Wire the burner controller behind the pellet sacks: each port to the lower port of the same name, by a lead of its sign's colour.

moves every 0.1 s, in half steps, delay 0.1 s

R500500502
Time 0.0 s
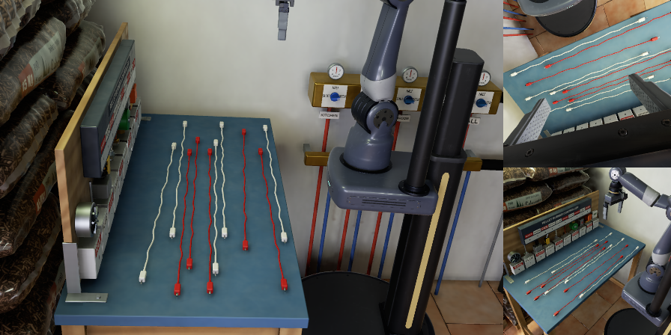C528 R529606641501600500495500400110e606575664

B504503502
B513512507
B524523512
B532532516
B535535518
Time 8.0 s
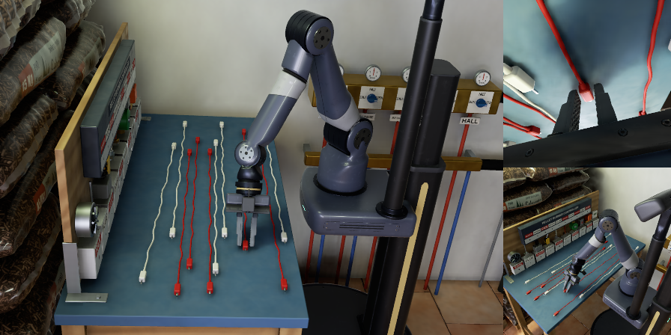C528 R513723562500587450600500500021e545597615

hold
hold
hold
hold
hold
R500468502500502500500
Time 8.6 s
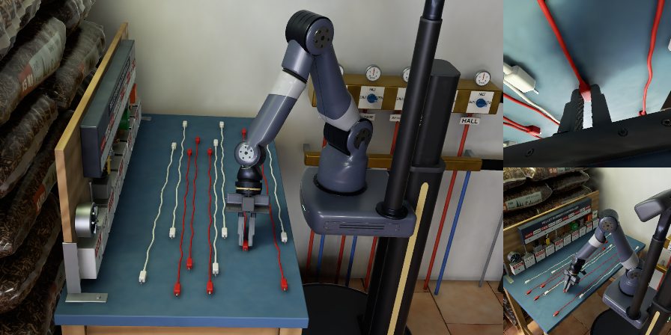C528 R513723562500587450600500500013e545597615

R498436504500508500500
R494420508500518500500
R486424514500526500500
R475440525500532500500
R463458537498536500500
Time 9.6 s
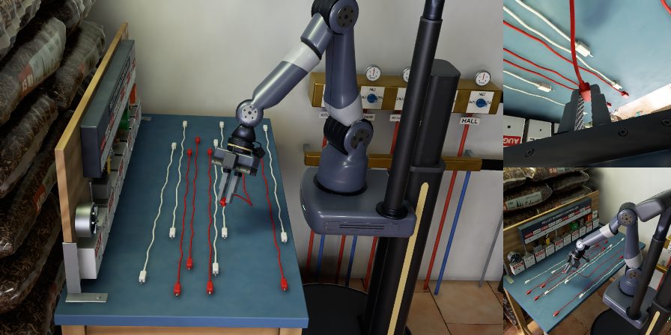C528 R496700578477586455588499452013e561587630

R432492570502536502500
R434496568500536500500
R434498568500536500500
R434500570500536500500
R434500568500536500500
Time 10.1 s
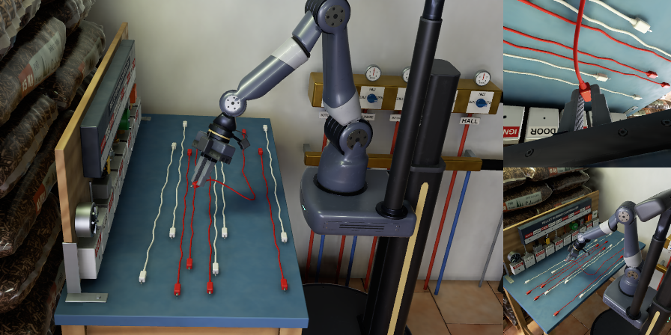C528 R477698597463587466567499425013e557587634

R432502568500536502500
R433506564502536502500
R433508560502536500500
R431510556500536500500
R429516548500536500500
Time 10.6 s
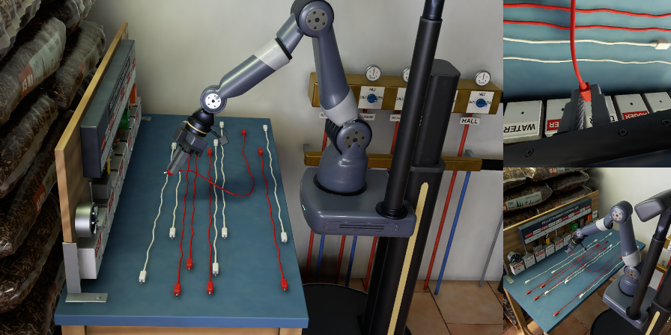C528 R458700614454587481537500407013e548591636

R427524536500536500500
R424534520500534502500
R420540508500532502500
R432534500500520500500
R446526499500510500500
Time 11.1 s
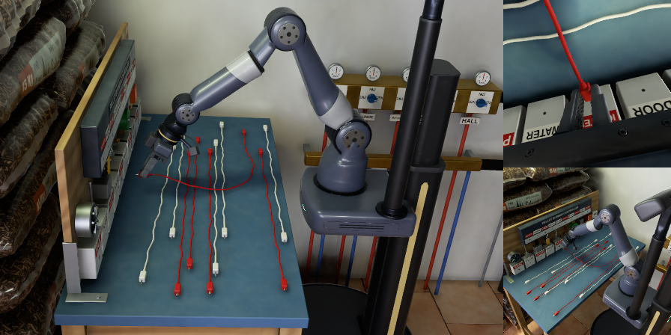C528 R437709620451587496507500400013e531600634

R472514501500504502500
hold
hold
hold
hold
hold
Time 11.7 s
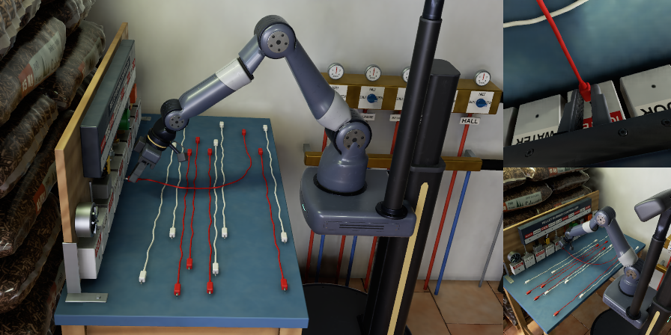C528 R432712620450587498504500400013e525605633

R498498500
R492498500500502498500
R488498500
R486498500
R488496500
R488496502498500502500
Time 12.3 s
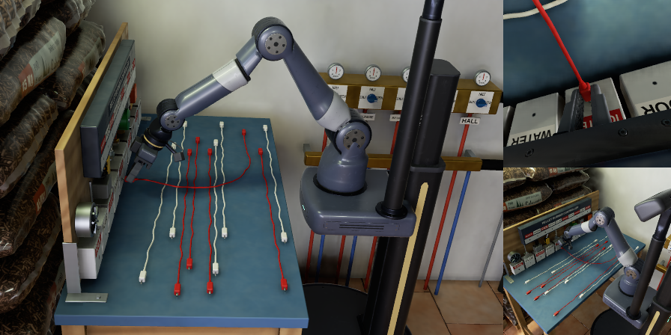C528 R429712620451587498504500400013e523607632

hold
hold
R486496500500500504500
R478494501500500506500
R476494499500500508500
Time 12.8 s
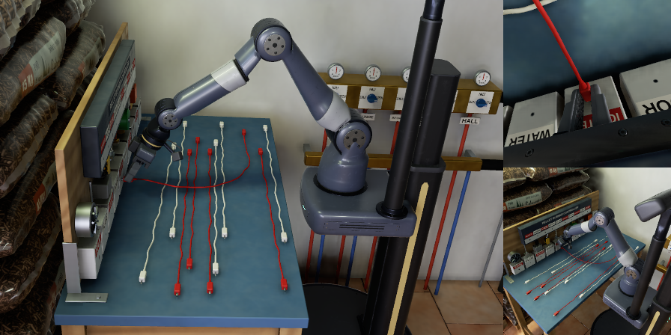C528 R428712620452587498504499400013e522608633

R476494501
R478494501500500508500
hold
R486496500498500506500
R496496500498500504500
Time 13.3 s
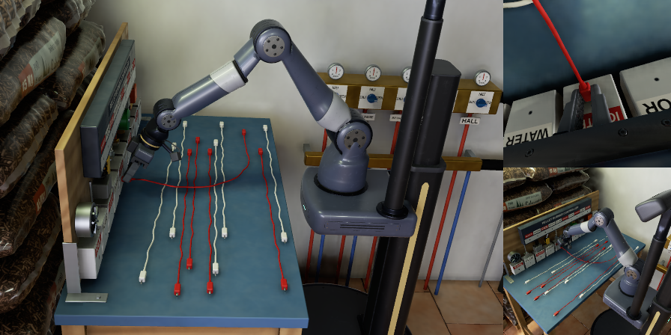C528 R427712620451587498504500400013e522608632

R502496500500500502500
R504498502
R504498502500500500500
hold
hold
R504498502500500500515
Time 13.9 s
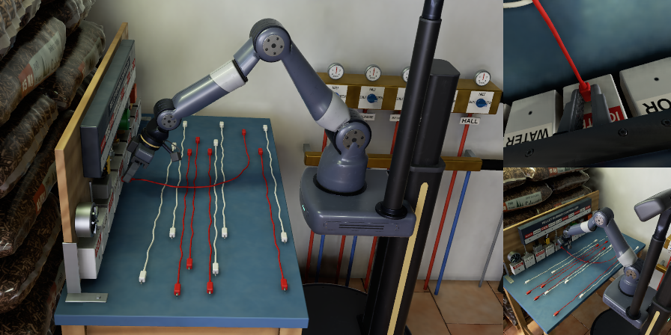C528 R427712620451587498504500400013e522608633

hold
R504496500
hold
R504494500
R520470500500494500500
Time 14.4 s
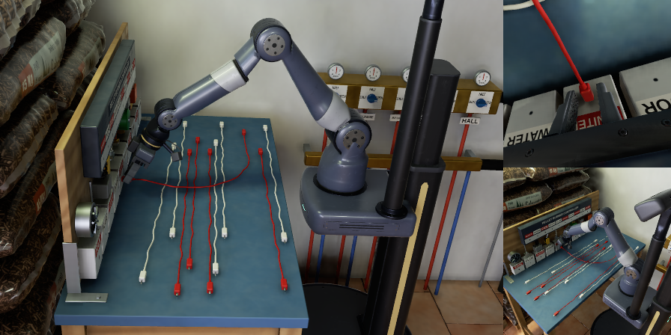C528 R428712620451587498504500400028e522608633

R538444495500486500500
R546434491500476500500
R548442487500466500500
R542452483500462500500
R538460481500462500500
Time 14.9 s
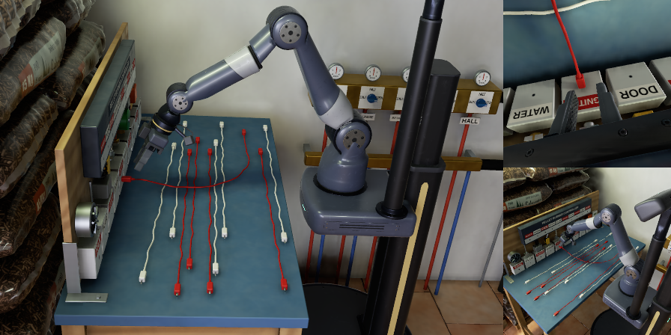C528 R437699618452587489521500402028e533598635

R533470477500462500500
R533476471498462500500
R533480465498462500500
R531486461500462500500
R529492457500460500500
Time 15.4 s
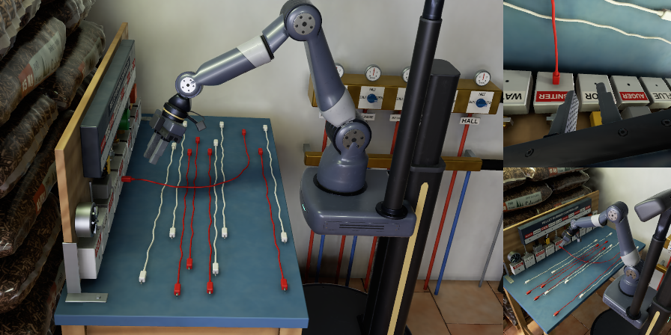C528 R446691610458587472555499416028e541594637

R529496451500460500500
R527500447500462500500
R527504445500462500500
R527508445500462500500
R527510443500462500500
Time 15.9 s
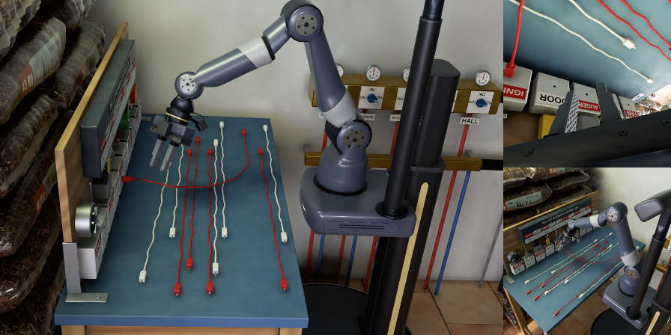C528 R454690596471587459581499442028e541594634

R527510445500462500500
R527512447500462500500
R525520449498462498500
R525530453498462498500
R523546459500462500500
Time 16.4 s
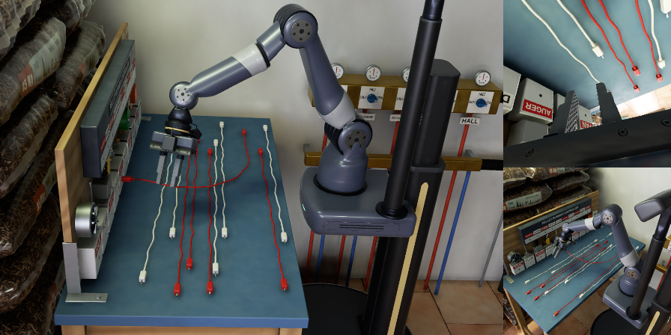C528 R461694581488587451597499475028e536597629

R519558466500466500500
R515566476500472500500
R510564486500482500500
R504538494
R502512500
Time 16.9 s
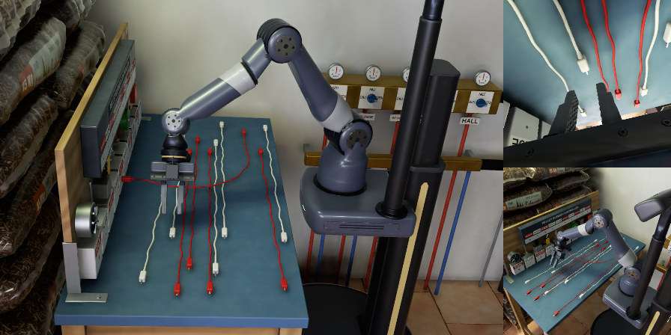C528 R465710573503587450600499503028e526606623

hold
R502498504
hold
hold
R502520500498500502494
R504544500
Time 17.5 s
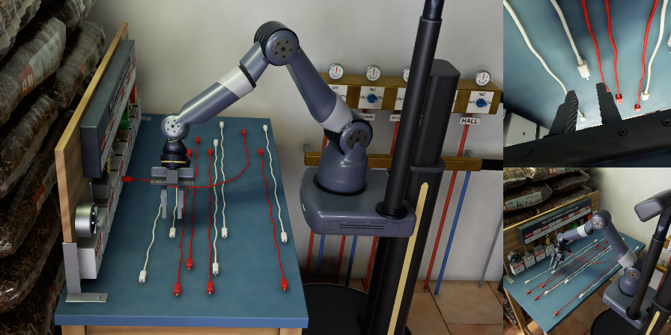C528 R465712572503587450600499503028e525607623

R504550500
R502540502
R502522502
R502506502
hold
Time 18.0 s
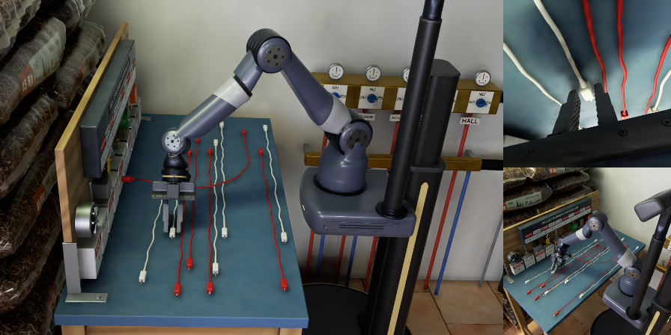C528 R465723572502586450600499503022e521612622

R502498502500498500478
hold
hold
hold
hold
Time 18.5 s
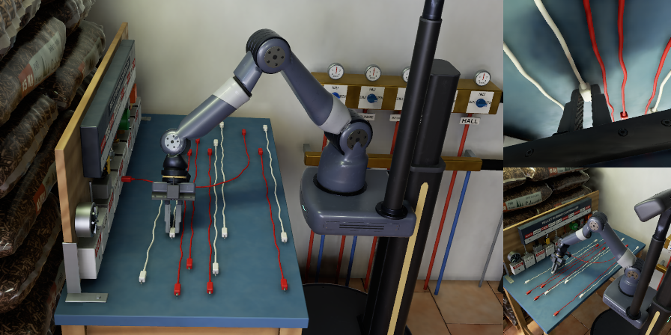C528 R466723572503586450600499504013e521612622

hold
R500466500500504502500
R500434498500510502500
R502420496500520500500
R498422492498528500500
R496434488498532500500
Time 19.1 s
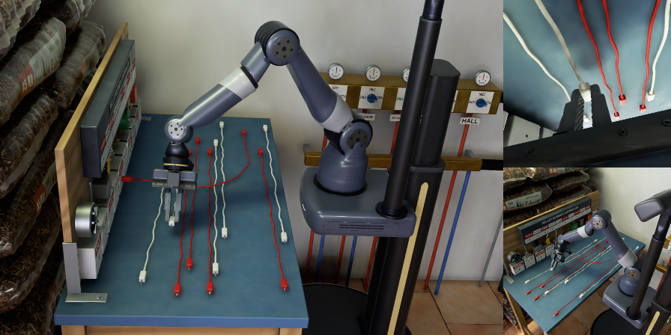C528 R465712572498586450600500496013e527605623

R498448486498536500500
R496458482498536500500
R493468478498536500500
R491476474498536500500
R493482476498536502500
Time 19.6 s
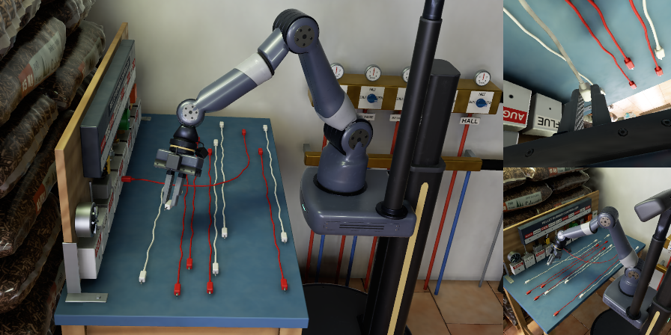C528 R464698567481586452593500463013e538598623

R490486490500536502500
R488492508500536500500
R487500526498536500500
R487504542500536500500
R485506554500536500500
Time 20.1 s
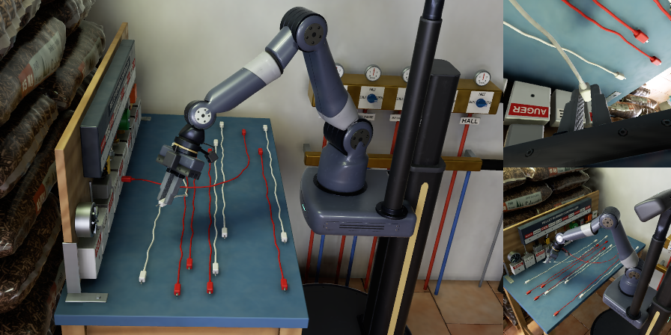C528 R460696566466585461575500434013e542596621

R484508564500538498500
R480510573500538498500
R480514578502536500500
R478516575502536500500
R476518567500536500500
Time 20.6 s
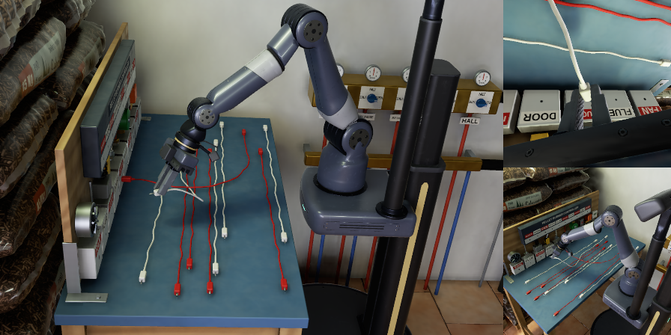C528 R455699584455586475548500412013e542595625

R469522557500538500500
R463524545500536500500
R449530527500536500500
R438536513500534500500
R438534505500524500500
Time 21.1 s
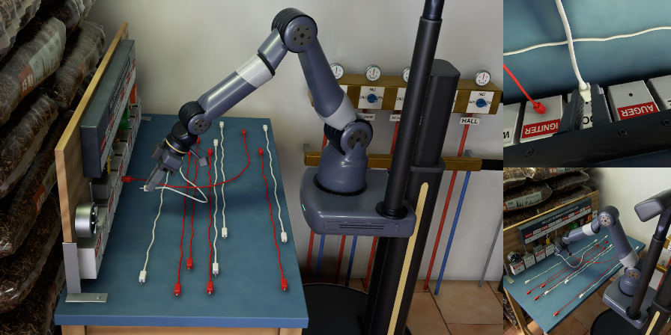C528 R445706597450586492516500401013e535599625

R450524501500512500500
R472512501
hold
hold
R504498502
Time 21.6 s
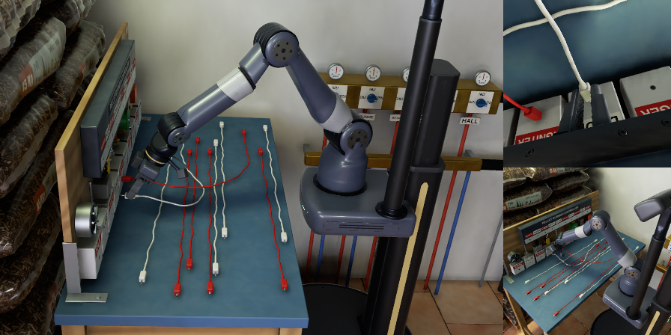C528 R434712597450586498504500400013e525607621

hold
hold
R496500502
R490500502
R488500502
R486496500
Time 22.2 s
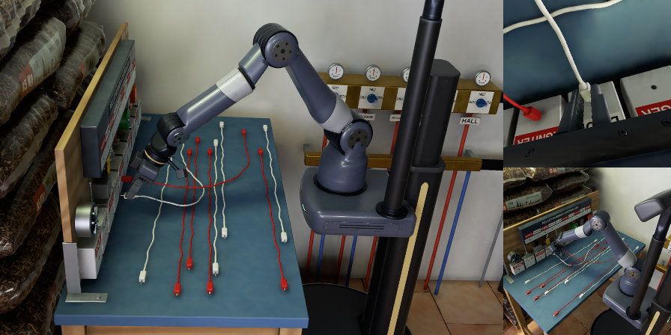C528 R433712597450586498504500400013e525608621

R484496500
R482496500
hold
R492496502
hold
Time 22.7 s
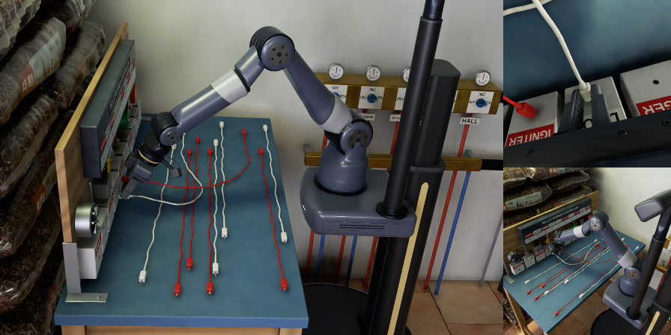C528 R430712597451587498504500400013e523610621

hold
R484496502498500504500
R476496501498500506500
R472496501
R470496501500500510500
hold
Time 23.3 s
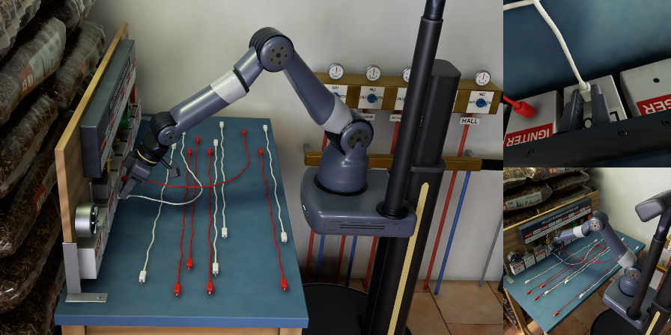C528 R428712597451587498504500400013e522611621

hold
R486496502498500504500
R496498502498500502500
R500498502
R504498504500500500500
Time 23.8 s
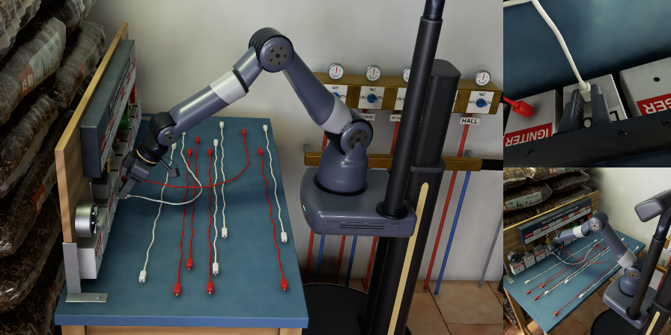C528 R428712597450587498504500400013e522611621

R504498504
hold
hold
R504498504500500500515
hold
hold
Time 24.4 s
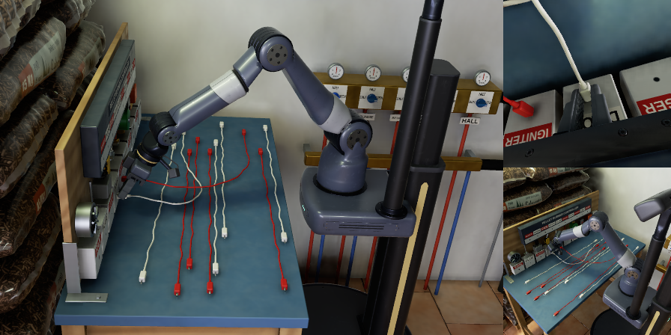C528 R428712597450587498505500400017e522610621

hold
hold
hold
R512484500500498500500
R528458495500494500500
R538438489500486500500
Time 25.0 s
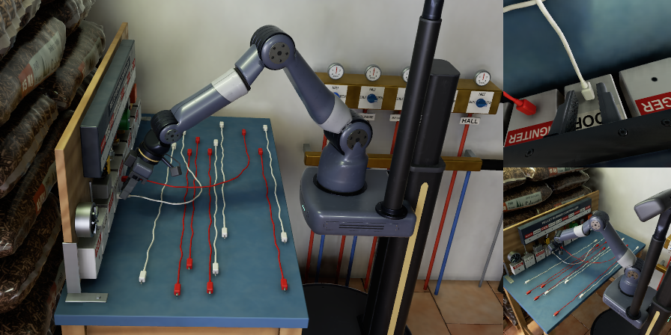C528 R430710597450587497506500400028e523609622

R542432479500474500500
R537438469500466500500
R531454461500464500500
R525468453500464500500
R523478443498462500500
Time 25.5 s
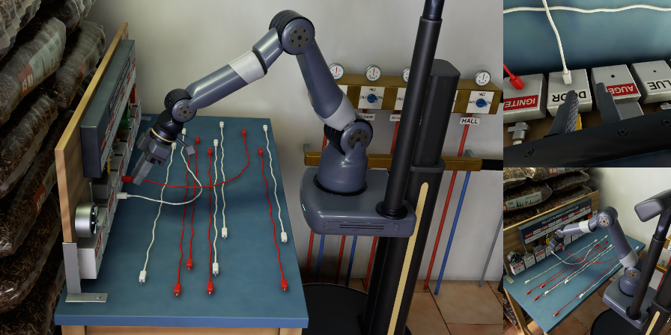C528 R440695589453587484532500405028e535600624

R519484438498462500500
R518490434500464500500
R516494430500464500500
R516496424500462500500
R516500424500464500500
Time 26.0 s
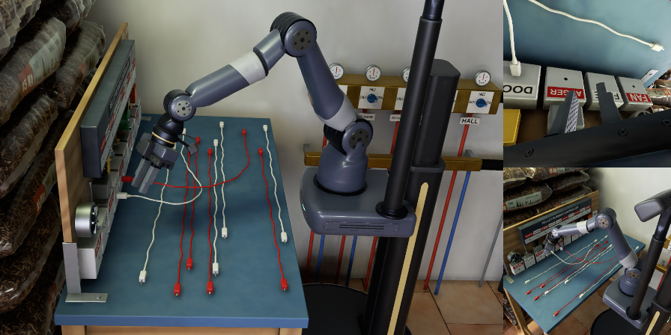C528 R444691570461587468563500422028e535600621

R516502422498464500500
R516502422498462500500
R516504422500462500500
R516506424500464500500
R516508424500464500500
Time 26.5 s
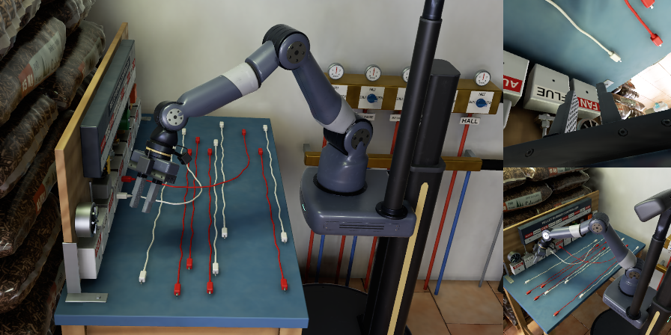C528 R449693548475587457586500449028e531606613

R514514428498462500500
R514522434498464500500
R513534442500464500500
R513550452500464500500
R509560468498472500500
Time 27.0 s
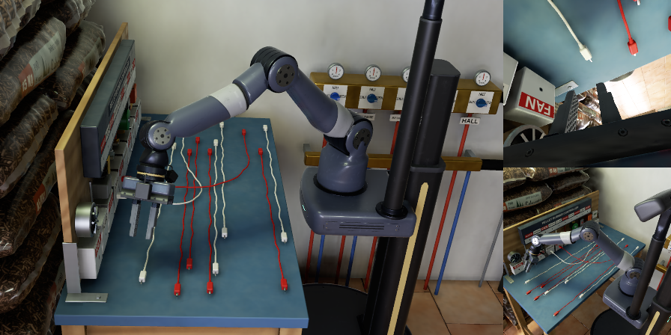C528 R452700529492587451598499482028e524618603

R506566482498480500500
R504548492500490500500
R502522500
hold
hold
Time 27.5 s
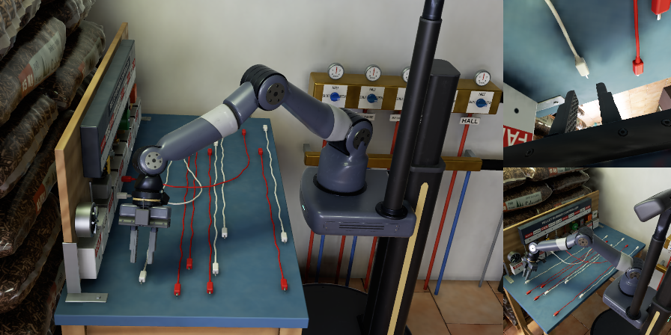C528 R453712525499587450600499495028e519628599

hold
R502520504498494500494
R504542508498490502500
R502548506500492502500
R502540504
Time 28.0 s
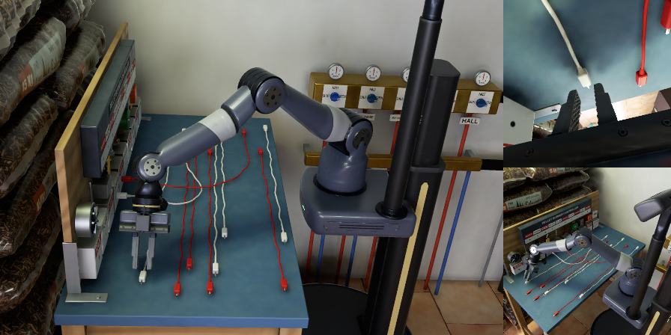C528 R453718526500586450600500500022e517630599

R502524502
hold
hold
R500496502500500500478
hold
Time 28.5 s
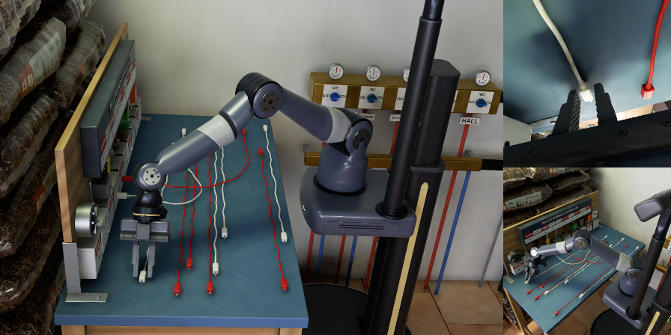C528 R454723526501586450600500500022e516633598

hold
R502498502
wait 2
R502464502500506500500
R500432502500512500500
R500422502500524500500
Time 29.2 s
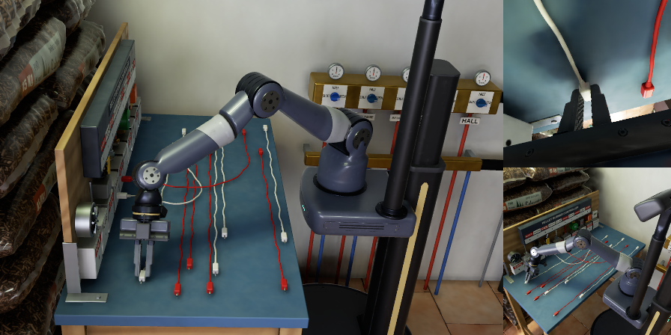C528 R453721526500586450600499499013e517631598

R498434502500532500500
R498444504500536500500
R498458506500538500500
R498466512500538500500
R500472518500538500500
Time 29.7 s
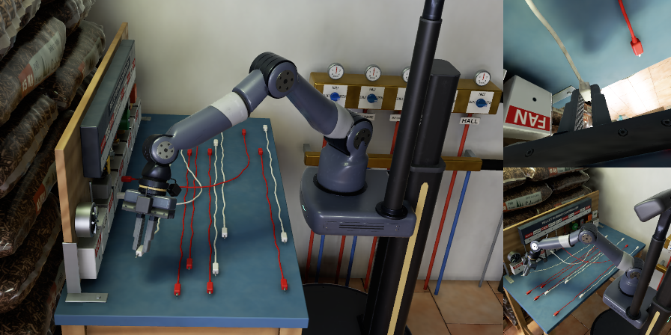C528 R452704527485587452595499469013e524619601

R503480524498538500500
R505486530500536500500
R505492536500538500500
R505496540500538500500
R505500542500538500500
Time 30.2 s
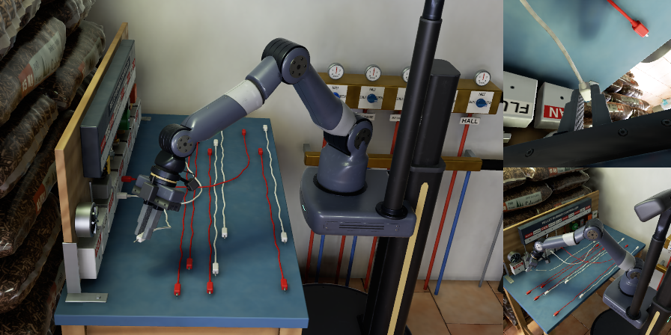C528 R452700533469586460578499437013e531611603

R505500544500538500500
R505504542500538500500
R503504540500538500500
R499506538500538500500
R493508536500538500500
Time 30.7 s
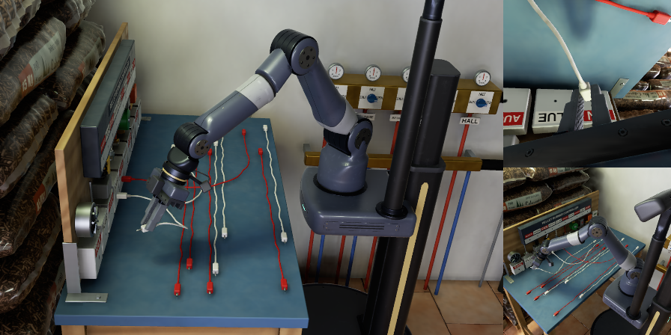C528 R453701544457586474551500414013e536606605

R483516530500538500500
R472522521500538500500
R458528513500538500500
R446532509500536500500
R442532505500526500500
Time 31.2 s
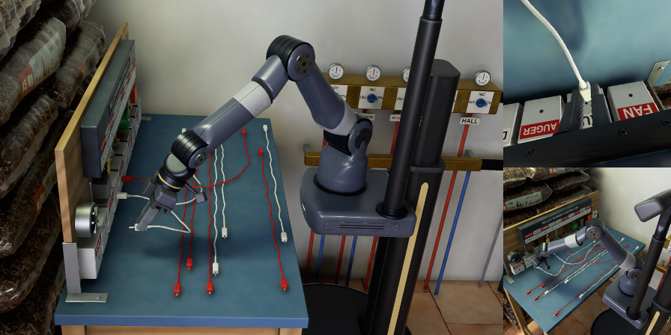C528 R447706551451587491517500402013e532611602

R448528503500514500500
R472514503
R492502502
hold
hold
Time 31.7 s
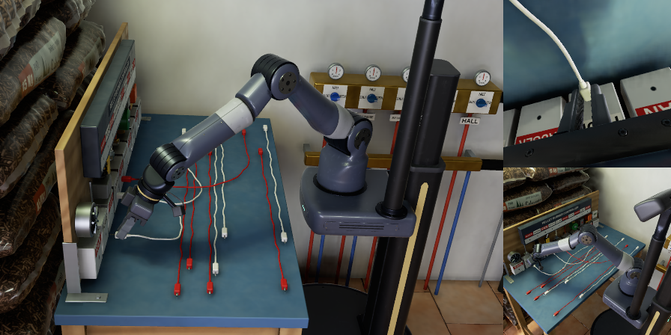C528 R436712551450587498505500400013e525620598

R496498500500502500500
R488496500
R486496502
R484496502
R482496500
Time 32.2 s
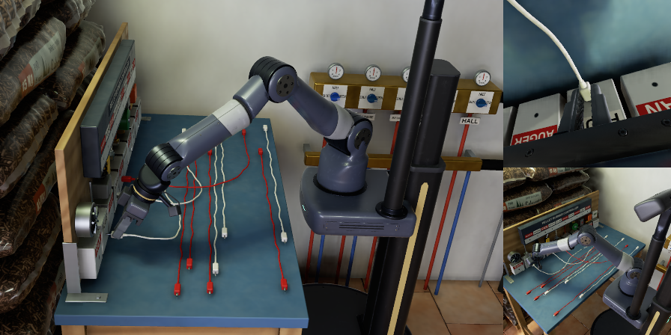C528 R433712551451587498504500400013e524622598

R480494502498500504500
R478494503
R476494501500500506500
R472494501500500508500
R472494501498500510500
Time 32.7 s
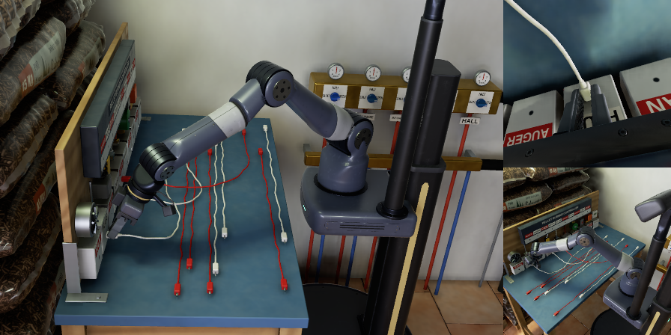C528 R430712551451587499504500400013e522625598

R474494501
R476494501
R484496502498500506500
R494496502498500504500
R498496502
